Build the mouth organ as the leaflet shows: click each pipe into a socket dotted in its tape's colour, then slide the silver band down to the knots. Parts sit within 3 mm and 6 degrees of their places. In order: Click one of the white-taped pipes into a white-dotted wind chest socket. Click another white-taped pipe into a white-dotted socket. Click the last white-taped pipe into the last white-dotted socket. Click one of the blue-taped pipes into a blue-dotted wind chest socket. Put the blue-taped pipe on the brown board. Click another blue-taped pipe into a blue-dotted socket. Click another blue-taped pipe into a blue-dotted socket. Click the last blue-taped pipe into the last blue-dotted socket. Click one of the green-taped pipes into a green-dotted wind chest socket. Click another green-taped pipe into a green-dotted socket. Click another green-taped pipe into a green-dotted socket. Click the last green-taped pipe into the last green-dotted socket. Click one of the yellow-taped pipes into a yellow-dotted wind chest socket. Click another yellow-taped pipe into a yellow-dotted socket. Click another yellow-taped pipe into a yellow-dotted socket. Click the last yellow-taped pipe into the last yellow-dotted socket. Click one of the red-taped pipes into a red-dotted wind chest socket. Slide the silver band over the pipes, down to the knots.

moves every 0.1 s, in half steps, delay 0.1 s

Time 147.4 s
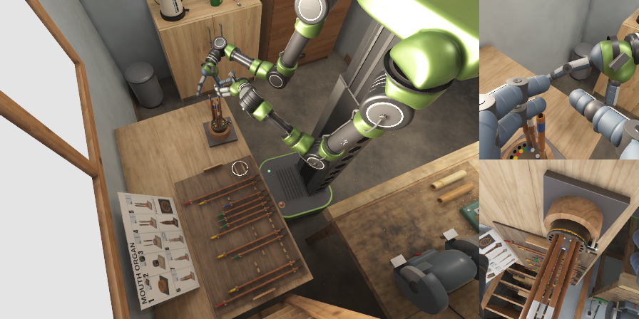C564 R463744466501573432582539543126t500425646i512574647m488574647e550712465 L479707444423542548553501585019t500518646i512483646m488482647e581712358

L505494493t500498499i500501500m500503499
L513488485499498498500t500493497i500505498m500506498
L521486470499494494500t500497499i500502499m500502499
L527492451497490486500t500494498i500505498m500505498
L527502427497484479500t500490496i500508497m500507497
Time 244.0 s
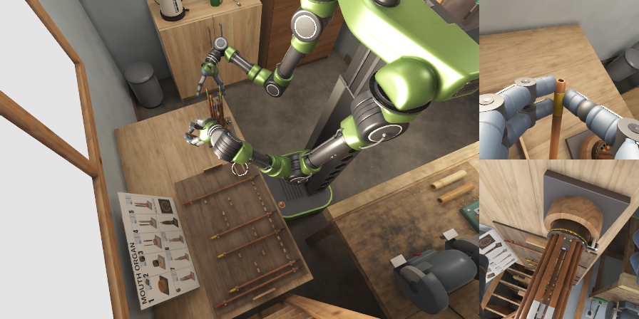C564 R463744465501573432582539543126t500425646i512574647m488574647e548728466 L453698376425561527514476596004t500511644i512490646m488490647e559723347

L520436597498516546500
L521444599498516546500
L523452598498516546500
L525462597498516546500
L524472595498518546500
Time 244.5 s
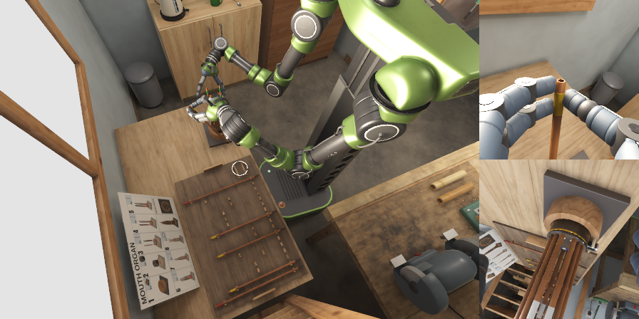C564 R463744465501573432582539543126t500425646i512574647m488574647e548728466 L456684399413534535532485594004t500511644i512490646m488490647e564725354

L522484591498518546500
L521494590499516543500
L521504583500512536500
L518510578500510527500
L514512566
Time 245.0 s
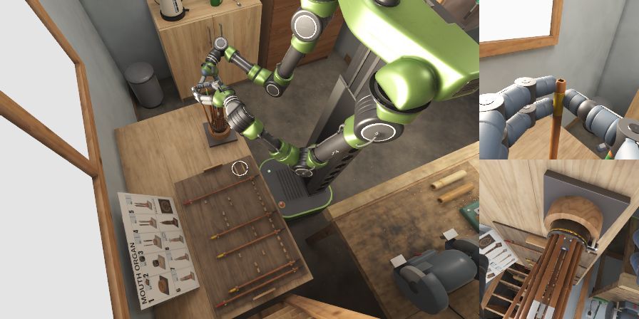C564 R463744465501573432582539543126t500425646i512574647m488574647e548728466 L460681417411508544544498590004t500511644i512490646m488490647e570726357

L510512553
L508508534
hold
hold
hold
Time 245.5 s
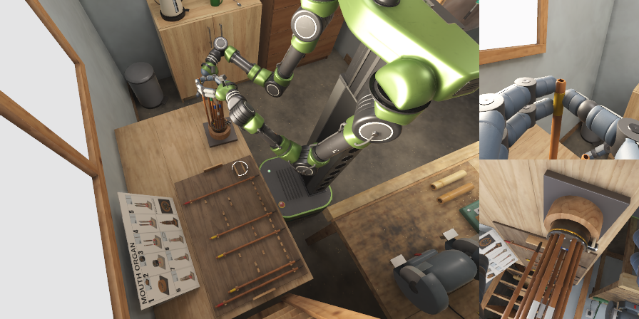C564 R463744466501573432582539543126t500425646i512574647m488574647e548728466 L461683426411504546546500589004t500511644i512490646m488490647e571727358

hold
L516500501
L526500503
L532502502
L530500501
L520502499
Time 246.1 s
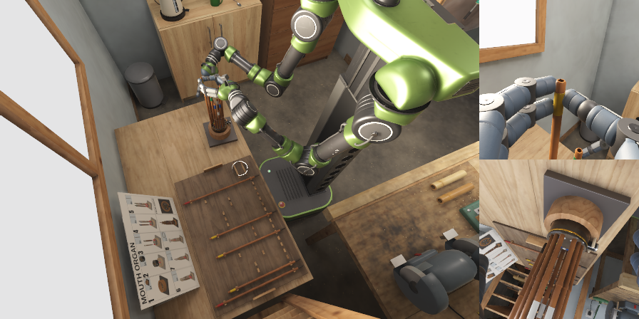C564 R463744465501573432582539543126t500425646i512574647m488574647e548728466 L465684427412504546546500589004t500511644i512490646m488490647e574727358

L511506499t500489496m500513494
hold
hold
hold
hold
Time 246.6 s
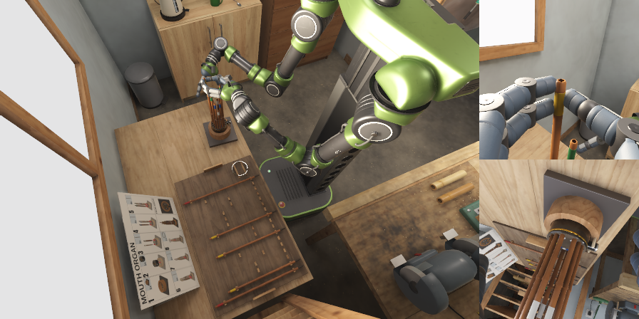C564 R463744465501573432582539543126t500425646i512574647m488574647e548728466 L466685427411504546546500589004t500511645i512490646m488491646e576728357

L503498496
L502498495
L501498493
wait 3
L499498498
L495496498499500503500
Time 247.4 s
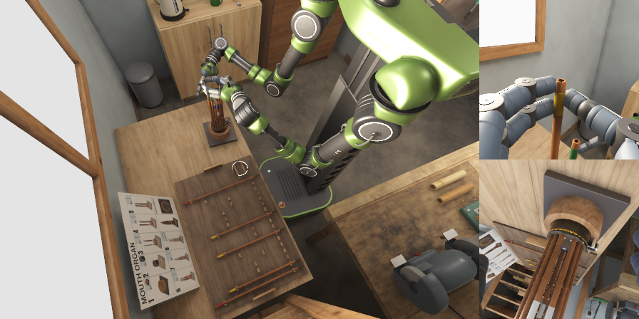C564 R463744465501573432582539543126t500425646i512574647m488574647e548728466 L466684426411504546546500589004t500511645i512490646m488491646e575728357

L488494499
L486492498
L486492498501498502500
L490494498
hold
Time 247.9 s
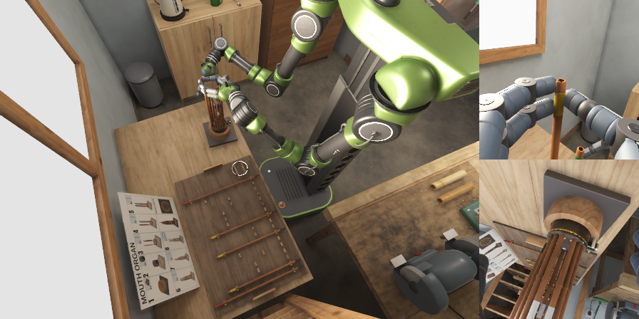C564 R463745465501573432582539543126t500425646i512574647m488574647e548728466 L463684426411503546546501589004t500511645i512490646m488491646e573727358

L500496500501500502500
hold
L502498499
hold
hold
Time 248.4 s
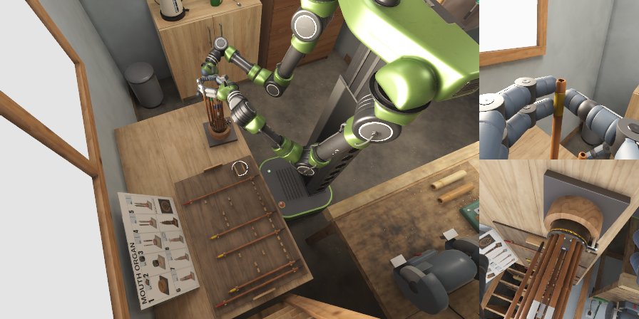C564 R463744465501573432582539543126t500425646i512574647m488574647e548728466 L463683426411503546546501589004t500511645i512490646m488491646e573727358

L514500497
L523500498
L528500498
L526500499
L517502498
L511504499
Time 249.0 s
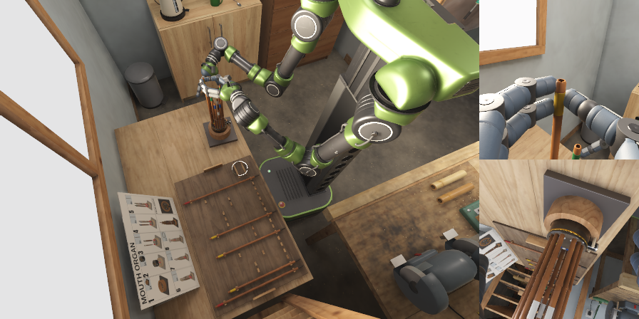C564 R463744465501573432582539543126t500425646i512574647m488574647e548728466 L466684426411503546546501589004t500511645i512490646m488491646e576728357

L505504497
L504502498
hold
hold
L504502498
L504504498
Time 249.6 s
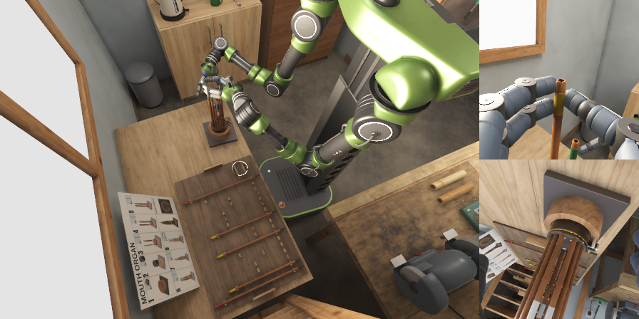C564 R463744465501573432582539543126t500425646i512574647m488574647e548728466 L467684426411502546546501589004t500511645i512490646m488491646e577728357

L504506498
L504508498
hold
hold
hold
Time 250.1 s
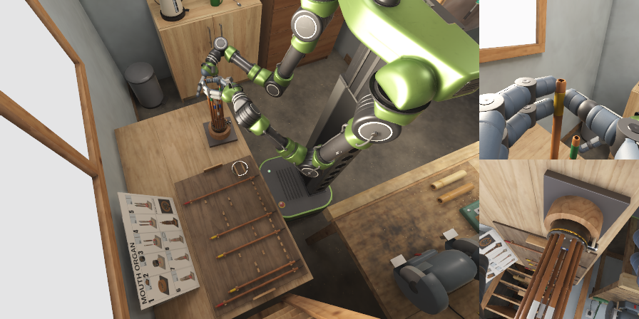C564 R463744465501573432582539543126t500425646i512574647m488574647e548728466 L467686426411502546546501589004t500511645i512490646m488491646e577728357

hold
L504508498
L506518499
L508526498499500503500
L510526497
L508522498
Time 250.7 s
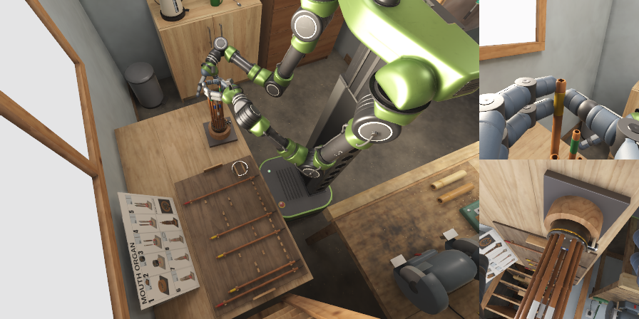C564 R463744465501573432582539543126t500425646i512574647m488574647e548728466 L467689426411502546546501589004t500511645i512490646m488491646e580729356

L506516499501500502500
hold
hold
hold
hold
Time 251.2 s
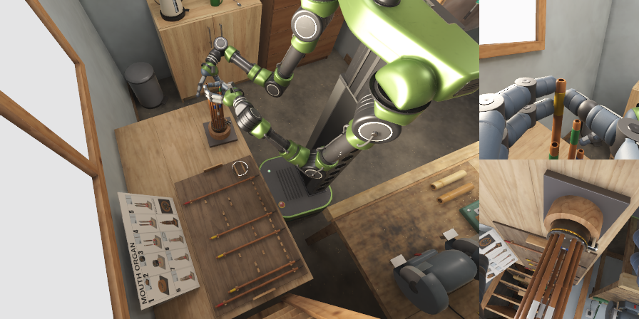C564 R463744465501573432582539543126t500425646i512574647m488574647e548728466 L468691426411501546546501589004t500511645i512490646m488491646e581729355

Lt500494498i500506498m500506498
L504498498t500501500i500501500m500501500
Lt500501500i500498500m500499500
L502492499499500498500t500503500i500497500m500497500
L500476500493500486500t500503500i500496500m500496500
L498456501487500473500t500503500
L498442501482500462500i500497500m500496500
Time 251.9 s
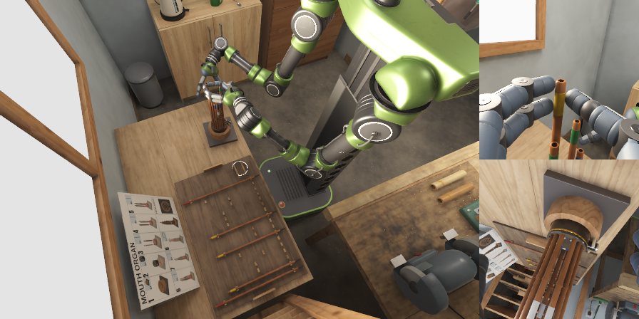C564 R463744465501573432582539543126t500425646i512574647m488574647e548728466 L468690426411505546546501589011t500515645i512487646m488487647e578728357

L498438501481500456500t500502500i500497500
L501444506480500454500
L506454513479498457500
L511472517484498468500m500499500
L516486519
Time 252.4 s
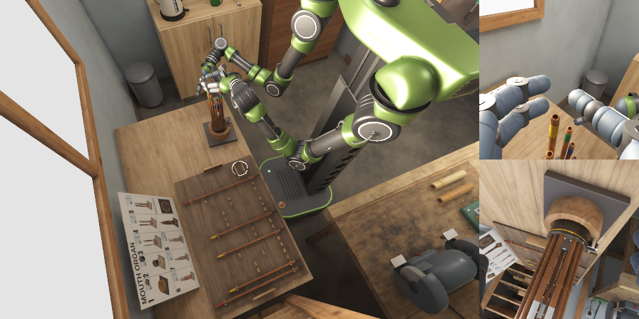C564 R463745465501573432582539543126t500425646i512574647m488574647e548728466 L468680428418537543546500589017t500517645i512483646m488484647e559721365

L513500514
L510510506
L504520500
L504528498
L504528498
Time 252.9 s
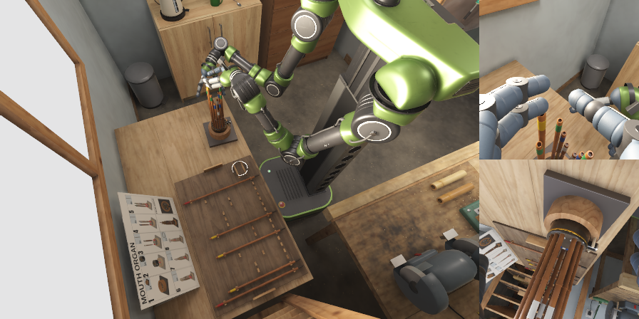C564 R463744465501573432582539543126t500425646i512574647m488574647e548728466 L469681430419542542546500589017t500518645i512483646m488483647e560721366

L504526498
L502526499
L500520500m500497501
R500500500 L499500498m500496502
L499482498
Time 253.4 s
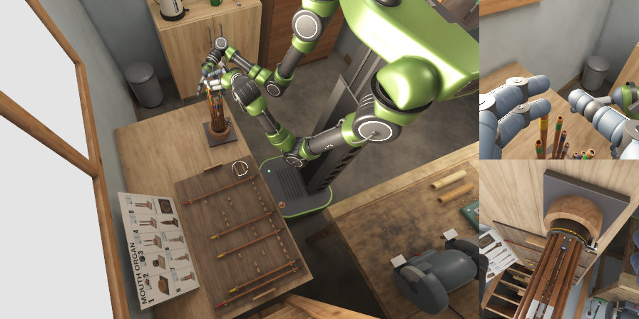C564 R463744465501573432582539543126t500425646i512574647m488574647e548728466 L470683430419541542546501589016t500518645i512483646m488486645e561722366

L499478498m500495502
L502480499
Lm500499500
Lm500501499
hold
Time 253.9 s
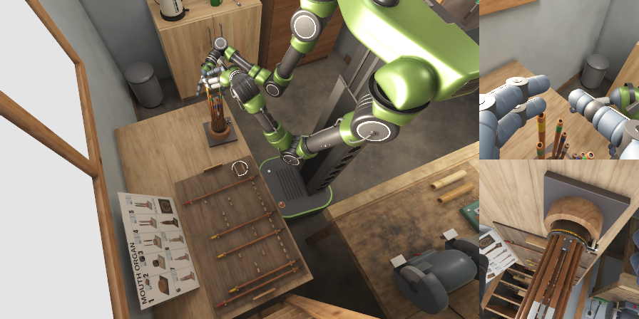C564 R463745466501573432582539543126t500425646i512574647m488574647e548728466 L469680430419542542546500589018t500518645i512483646m488481647e558721367

hold
L510492488499500498500t500499500i500501500m500501500
L517490476500498496500t500495498i500505498m500504499
L526494452499494489500t500499500i500501500m500501500
L527506431500488482500t500494498i500505499m500504499
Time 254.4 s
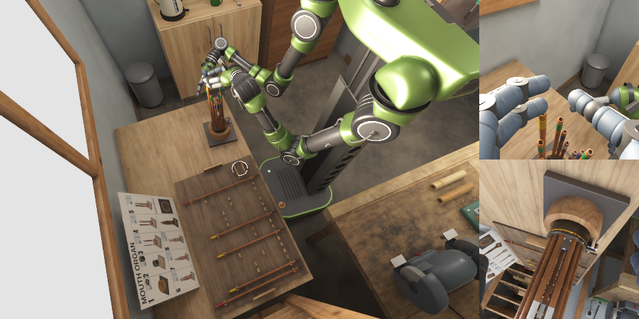C564 R463745466501573432582539543126t500425646i512574647m488574647e548728466 L470679429420543541546500589015t500516645i512484646m488483646e558721366

L523524406500484478500t500500501i500500501m500500501
L521542388500482473500t500495498i500504499m500505499
L516556377499482471500t500503502i500498501m500499501
L512562374499482471500
L509568373498482472500t500504502i500497501
